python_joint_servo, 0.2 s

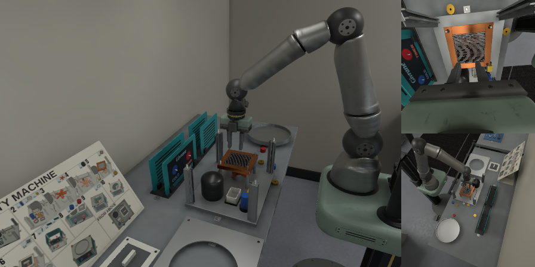R joints -6 13 4 116 0 51 99, 458 77 182, 0 1 -100, -100 -2 0, 34. Torso joints 510. Base. Camera 174 906 671, 42 -79 -44, -90 -44 -5
arm.servo_j([-0.105, 0.223, 0.078, 2.030, -0.005, 0.884, 1.732])
arm.gripper.move(0.034)
torso.move(0.510)
base.move(0.000, 0.000, 0.000)

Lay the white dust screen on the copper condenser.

arm.servo_j([-0.153, 0.230, 0.110, 1.907, 0.035, 0.987, 1.796])
